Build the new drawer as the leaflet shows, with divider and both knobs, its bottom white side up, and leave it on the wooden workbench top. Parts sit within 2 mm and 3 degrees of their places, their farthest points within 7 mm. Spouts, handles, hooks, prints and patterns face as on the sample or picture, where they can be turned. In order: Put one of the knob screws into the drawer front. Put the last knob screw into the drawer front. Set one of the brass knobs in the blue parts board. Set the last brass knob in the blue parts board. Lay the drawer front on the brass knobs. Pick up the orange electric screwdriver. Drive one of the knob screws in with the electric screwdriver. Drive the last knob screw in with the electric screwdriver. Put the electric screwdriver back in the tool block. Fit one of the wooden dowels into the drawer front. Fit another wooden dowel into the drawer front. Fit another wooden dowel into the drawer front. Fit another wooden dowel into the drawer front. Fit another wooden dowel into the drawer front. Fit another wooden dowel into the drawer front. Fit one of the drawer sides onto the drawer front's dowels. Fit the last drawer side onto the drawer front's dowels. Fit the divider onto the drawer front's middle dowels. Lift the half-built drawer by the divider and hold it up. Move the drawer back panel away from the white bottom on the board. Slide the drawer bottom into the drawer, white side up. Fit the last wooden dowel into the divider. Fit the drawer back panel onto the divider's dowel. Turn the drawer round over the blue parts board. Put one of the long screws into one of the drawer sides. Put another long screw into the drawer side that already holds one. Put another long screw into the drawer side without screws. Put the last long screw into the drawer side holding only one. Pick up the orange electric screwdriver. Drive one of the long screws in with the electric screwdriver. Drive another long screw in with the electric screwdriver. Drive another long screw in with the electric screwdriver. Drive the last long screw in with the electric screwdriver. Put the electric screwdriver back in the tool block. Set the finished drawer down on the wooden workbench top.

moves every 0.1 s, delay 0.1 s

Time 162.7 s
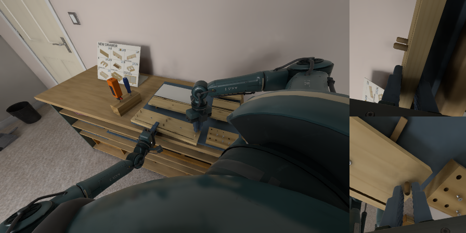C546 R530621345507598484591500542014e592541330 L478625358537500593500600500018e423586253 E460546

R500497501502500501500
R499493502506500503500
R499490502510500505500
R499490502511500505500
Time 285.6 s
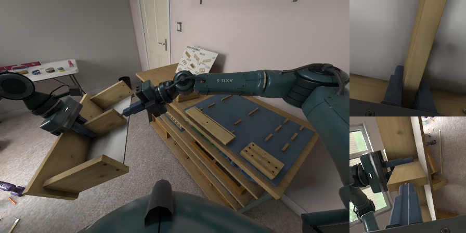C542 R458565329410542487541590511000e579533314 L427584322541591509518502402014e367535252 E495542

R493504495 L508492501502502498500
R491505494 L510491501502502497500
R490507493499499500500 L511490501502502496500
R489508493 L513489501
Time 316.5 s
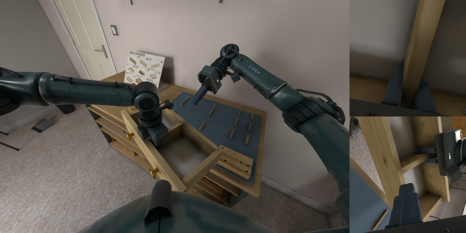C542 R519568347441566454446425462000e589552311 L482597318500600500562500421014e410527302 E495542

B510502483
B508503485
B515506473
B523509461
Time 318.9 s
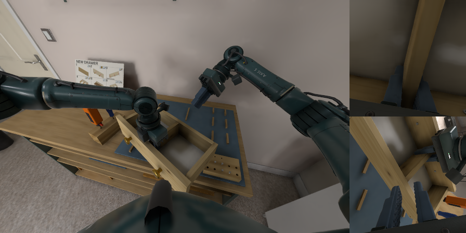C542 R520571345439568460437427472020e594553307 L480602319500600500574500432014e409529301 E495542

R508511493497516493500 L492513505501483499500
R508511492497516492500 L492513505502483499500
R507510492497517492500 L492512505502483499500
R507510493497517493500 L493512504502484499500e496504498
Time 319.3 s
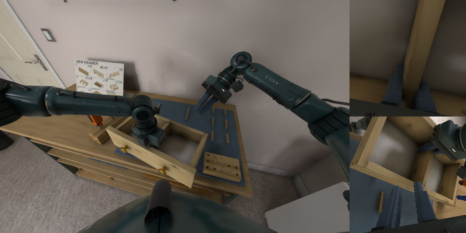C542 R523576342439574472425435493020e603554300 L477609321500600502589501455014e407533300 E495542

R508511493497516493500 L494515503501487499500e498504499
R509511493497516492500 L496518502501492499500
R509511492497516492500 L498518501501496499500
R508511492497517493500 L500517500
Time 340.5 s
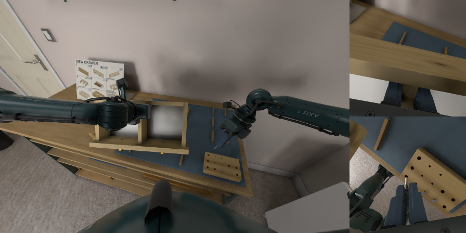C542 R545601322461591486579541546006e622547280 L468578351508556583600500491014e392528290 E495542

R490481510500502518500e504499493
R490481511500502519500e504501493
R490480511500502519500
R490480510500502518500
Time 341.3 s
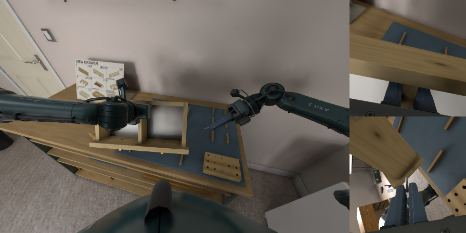C542 R536584332419557489548576543006e624550276 L468578351508556583600500491014e392528290 E495542

R492479511500502518500
R492479510500502518500
R492479510501502518500
R492479510500502518500
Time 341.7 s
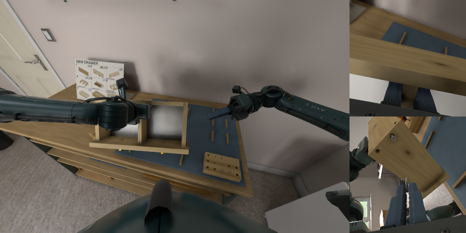C542 R532575337406533492527586543006e623553277 L468578351508556583600500491014e392528290 E495542

R493480510500502517500
R490485508500501513500
R487490505500501508500
R483495503500500504500
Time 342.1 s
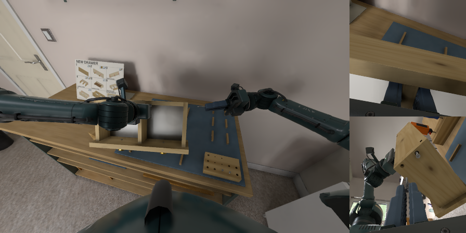C542 R528568341401512494508590543006e621558278 L468578351508556583600500491014e392528290 E495542

R484499501
R490500500
hold
hold
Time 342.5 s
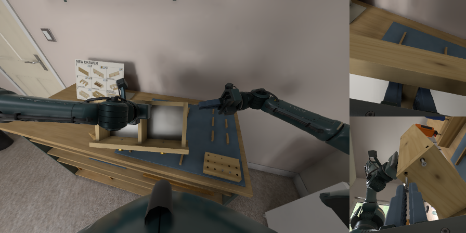C542 R523567342401510494506590543006e618560282 L468578351508556583600500491014e392528290 E495542

hold
R498499501501502501500
R496499502501504502500
R495500501e501499499
R495500499500502501500
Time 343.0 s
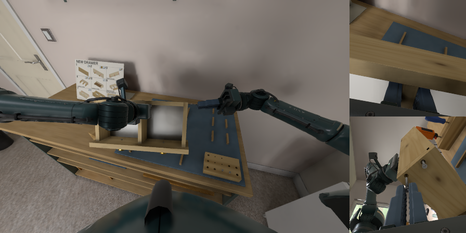C542 R522567342400508497506590543006e619560281 L468578351508556583600500491014e392528290 E495542

R494500498
R494500498
R492500499
R491500500
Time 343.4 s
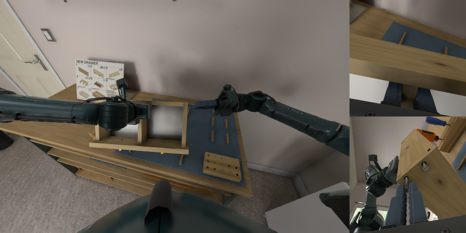C542 R519567342400507499506590543006e618560282 L468578351508556583600500491014e392528290 E495542

R490500500
R489500500499500500500
R493499500492500501500
R497499500485500502500
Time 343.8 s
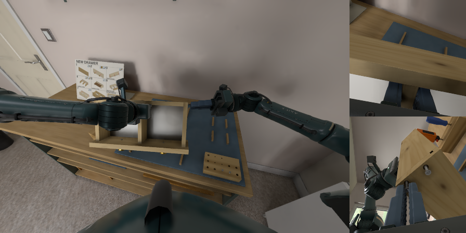C542 R515568342400507499506590543006e616561284 L467578351507556583600500491014e392528290 E495542

R498499499481500502500
R498499499480500501500
R498499499480500501500
R498499499481500502500
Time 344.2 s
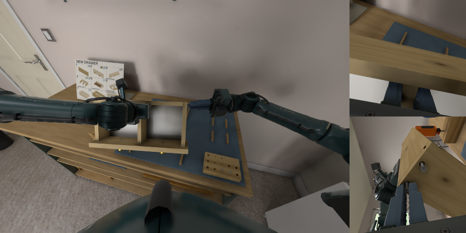C542 R515567342400504497504598518006e616561285 L467578351507556583600500492014e392528290 E495542

R498499499480500502500
R498499499480500502500
R498499499480500502500
R498499499481500502500
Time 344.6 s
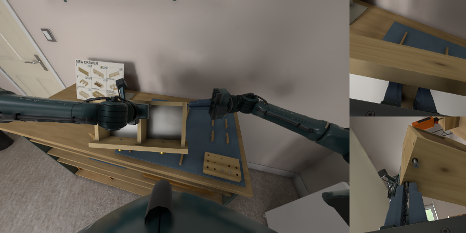C542 R515567342400500497501599490006e616561285 L467578351507556582600500492014e392528290 E495542

R498499499488500501500
hold
R503500499
R507500498
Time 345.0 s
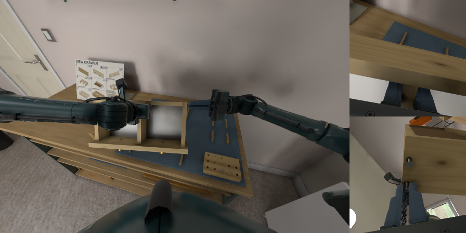C542 R514567342400498497499596472006e616561285 L467578351507556583600500492014e392528289 E495542

R507499499
hold
hold
hold
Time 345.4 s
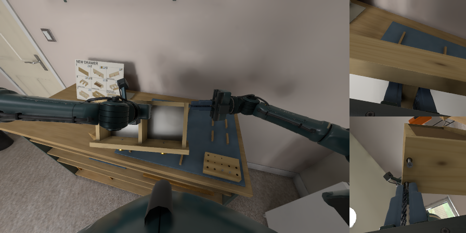C542 R516567342400498497499596472006e617560284 L468578351508556583600500491014e393528290 E495542

R501500500
R499500501500501500514
R498500500
hold
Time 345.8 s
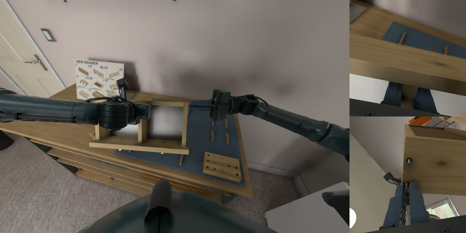C542 R515567342400498498499596472012e616561284 L468578351507556583600500491014e392528290 E495542

hold
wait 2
R502500500
R510499499
R520499497
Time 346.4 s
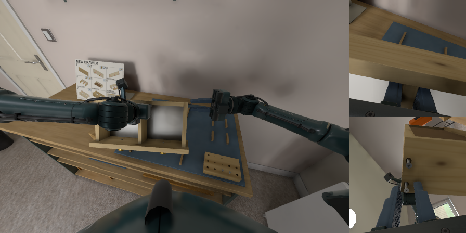C542 R515567342400498498499596472020e616561284 L468578351508556583600500491014e392528290 E495542

R533499496e514489484
R541501494500500499500
R537507491500499494500
R526515487499498487500 L500497498
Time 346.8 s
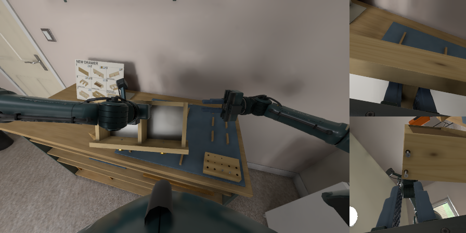C542 R528567341400499498499596472020e622557278 L468578351508556583600500491014e392528290 E495542

R514520486499498483500 L501495497499503500500
R507522485499499482500 L502493495499508500500
R504523485500499481500 L504490493499512500500
R505522485500498481500 L505487491499515500500
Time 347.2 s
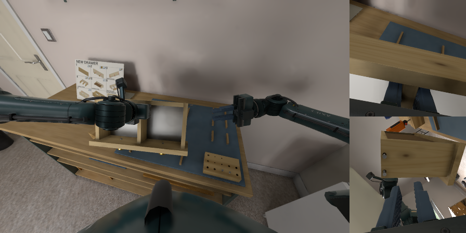C542 R536575335402521496521593471020e626551272 L468577351513556582599500485014e390528288 E495542

R506522485499498481500 L506486489500517500500e485491481
R506523485499498481500 L506487488500518501500e486491481
R506522485499498481500 L506488488500518501500e486491481
R506522485499499482500 L505488488500518500500e488490481
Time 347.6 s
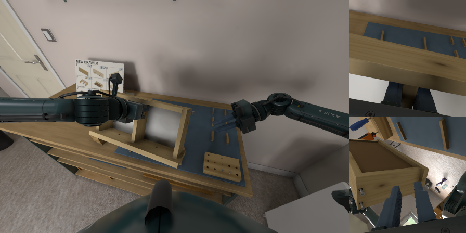C542 R538585329412547493547583470020e627548270 L471573347533556576592500460014e383525280 E495542

R507522485499499482500 L504491488499518500500e491490483
R507521485499498481500 L504491487499518501500e494486485
R507521485499498481500 L504492487500518501500e496481486
R507521485499498482500 L504493487501518501500
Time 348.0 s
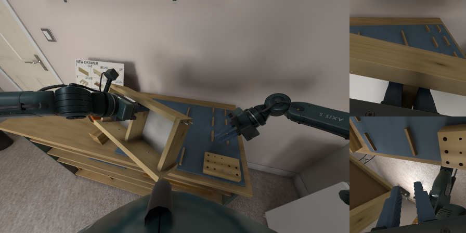C542 R541594322429569490569566470020e628546270 L473570342554557562576499435014e378521272 E495542

R507519487499499483500 L502494489501516501500e500488492
R507517488500499484500 L501494490501514501500e497501494
R507517488500498485500 L500495490500514501500e492517495
R507518487499498483500 L499496489500516501500e491525496
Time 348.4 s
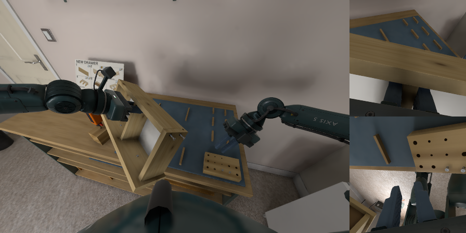C542 R544603317449585488584546471020e627546272 L474569337568557547557499418014e377517268 E495542

R508519486499499482500 L499497487500518500500e493524497
R509519485499499482500 L499497487501518500500e497519500
R509519485499498482500 L499497486501519501500e498515501
R508518486499498482500 L499498486501519501500e501513505
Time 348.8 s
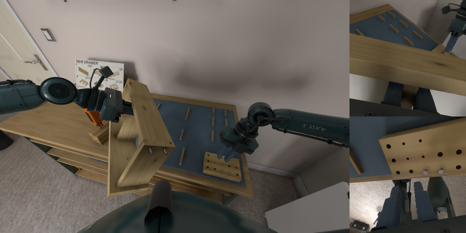C542 R548611311473595486593523472020e624547277 L474568331579556526533498405014e374528268 E495542

R507518489499499485500 L499499487501518501500e502510506
R504518493499499491500 L498500487501518501500e504506508
R502515496500500496500 L498501486501518501500e504503507
R501508498500500498500 L497501486501518501500e505502508
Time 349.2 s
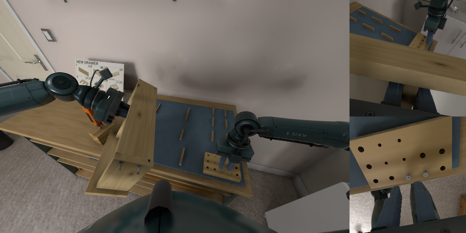C542 R550619306494598484597502474020e620550283 L473570326583556502503499400014e375535270 E495542

L496502486501518501500e507504511
L496502486501518501500e506503510
L496503486500518501500e508502512
L496504486500518501500e509502513
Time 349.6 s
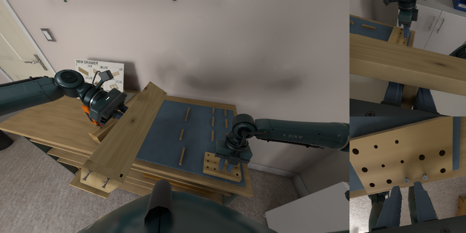C542 R551621306496599483597500474020e620550284 L472571320580555478474499403014e378536275 E495542

L495503487501518501500e509500512
L494504487501518501500e510500513
L494504487501518501500e510500512
L495503487501519501500
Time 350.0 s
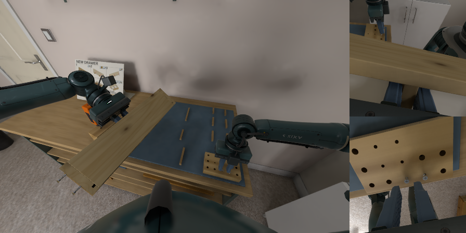C542 R550621306496599483597500474020e619550284 L470574314571555456448499415014e382538280 E495542

L494503487501519501500
L494504487501518501500
L493504488501518501500
L493504488501519501500
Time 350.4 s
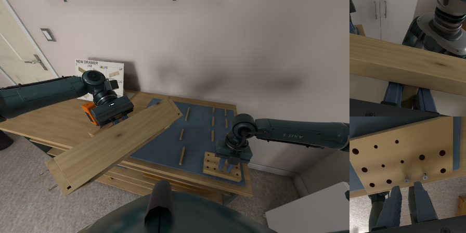C542 R550620306495599483597500474020e619550284 L467575308555555437425499433014e387538286 E495542

L494504489501518500500e511498511
L494503488501518500500e511497510
L493503489502518501500e511496510
L493503490502518501500e511496509
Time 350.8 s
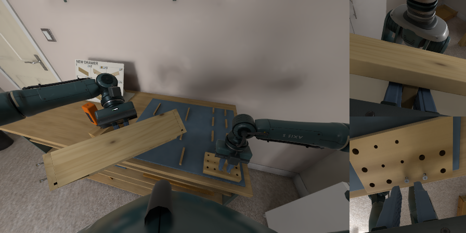C542 R550621306495599483597500474020e619550284 L464578303535554424409500458014e392539291 E495542

L495502492502515500500e510496508
L496501494501511500500e507498505
L497500496501507501500e504499503
L498499499502503501500e501498501
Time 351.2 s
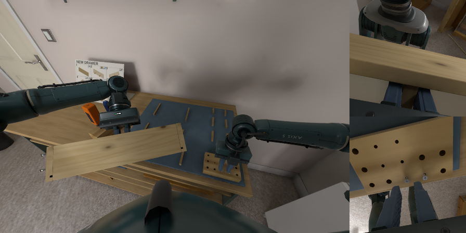C542 R550621306495599483597500474020e619550284 L462580299517555418402500480014e397539294 E495542

L500498500
L500497500502500500500
L500498500
hold
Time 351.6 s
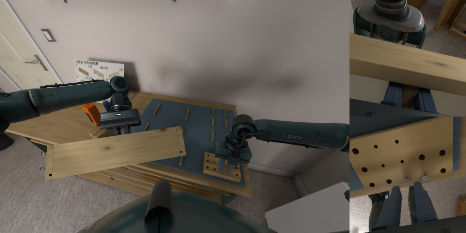C542 R550621306495599483597500474020e619550284 L461580299514555418401500483014e397539295 E495542

hold
R500505500
R500511500
R501512500
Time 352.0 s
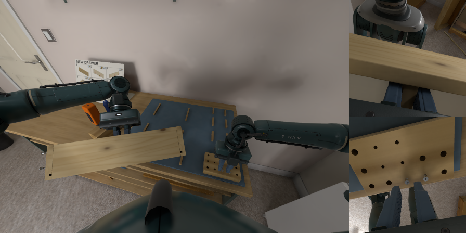C542 R550623306495598483597500474020e619551284 L461581299514556418401499483014e397539295 E495542

R501511500
hold
R500502500
hold
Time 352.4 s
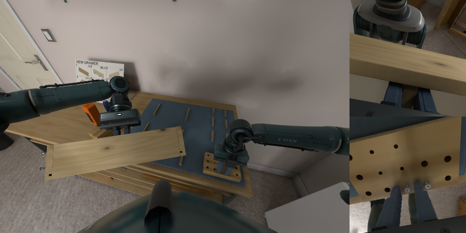C542 R551627306495598483597500474020e619552284 L461581299514555418401499483014e397539294 E495542

R500500499500500500480
hold
hold
L500497501502500500500
hold
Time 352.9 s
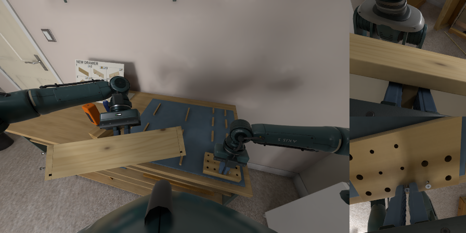C542 R550627306495598483597500474007e619553284 L461581299514555418401499483014e397539295 E495542

hold
L500498500
hold
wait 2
R501491500
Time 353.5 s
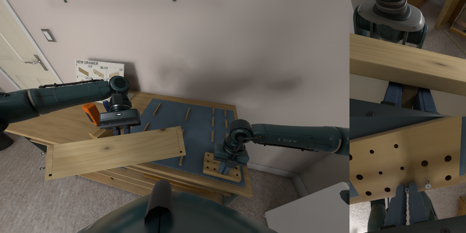C542 R550627306495598483597500474006e619553284 L461580299514556418401500483014e397539294 E495542

R501481500
R500473500500500501500
R498471499500500502500
R495476499499500507500
